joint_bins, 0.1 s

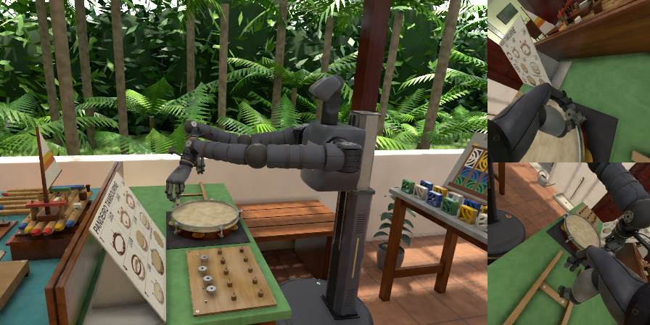R joints 72 33 -47 61 97 -103 -74, 597 -226 128, 0 0 -100, -20 98 0, 38, tips 15 20 124, 24 73 125, 6 73 125, -10 40 66, -22 39 59. L joints 89 -7 -93 39 55 -93 99, 703 33 87, 1 0 -100, -60 -80 0, 16, tips 15 -32 124, 24 -60 125, 6 -64 125, -10 -43 56, -22 -42 51. Torso joints 612. Base. Camera 652 1300 581, -17 -95 -26, -99 17 4

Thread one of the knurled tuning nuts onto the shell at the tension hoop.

128 128 128 128 128 128 128 101 128 128 128 128 128 128 128 128 128 128 128 128 128 128 128 128 129 128 130 128 127 129 2 128 128 128 128 128 128 128 128 128 128 128 128 128 128 128 128 128 128 128
